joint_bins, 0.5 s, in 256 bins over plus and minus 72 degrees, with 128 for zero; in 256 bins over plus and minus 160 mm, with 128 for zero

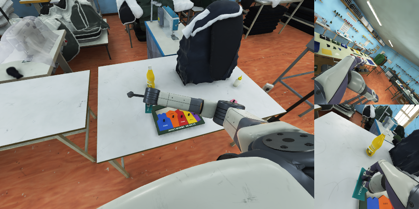R joints 40 34 -61 96 15 -79 84, 587 -176 88, 5 10 -99, 89 -46 0, 1, tips 15 39 124, 24 55 125, 6 55 125, -10 43 56, -22 42 51. L joints 47 30 36 133 -63 -88 70, 211 649 634, 31 94 -15, 94 -33 -12, 96, tips 15 12 123, 21 -106 124, 4 -106 125, -13 -107 122, -28 -104 102. Torso joints 682. Head -24 52. Camera 119 -30 710, 56 -25 -79, -40 -92 0

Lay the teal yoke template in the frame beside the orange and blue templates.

120 118 142 120 116 89 177 0 128 128 128 128 128 128 128 128 128 128 128 128 128 128 128 128 128 128 128 128 128 128 255 128 128 128 128 128 128 128 128 128 128 128 128 128 128 128 129 128 128
